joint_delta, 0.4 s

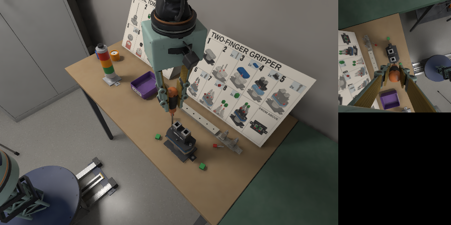R joints 35 37 96 0 48 79, 686 -456 245, -1 0 -100, -92 40 1, 31. Torso joints 152. Base. Camera 428 -722 687, 40 44 -80, 73 -69 -1

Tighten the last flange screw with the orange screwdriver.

R498500500495497116469 B500500500
